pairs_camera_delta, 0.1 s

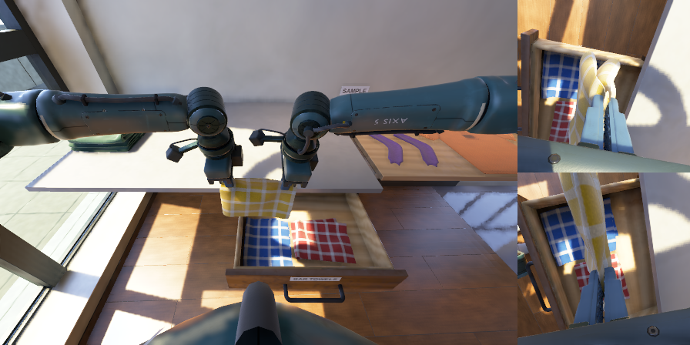R 66 28 494, -9 58 81, 0 -82 58, 4. L -74 21 494, 6 58 82, 0 -82 58, 4. Base. Head 0 41. Camera 1337, 0 -75 -66

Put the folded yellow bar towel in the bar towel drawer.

R: position x=+0 y=+0 z=+0 rotation rx=+0.0 ry=+0.0 rz=-0.1 grip=-4 | L: position x=+0 y=+0 z=+0 rotation rx=+0.0 ry=+0.0 rz=-0.1 grip=-3 | base forward=-1 left=-35 turn_left=-0.1 | head pan=+0.0 tilt=+0.1
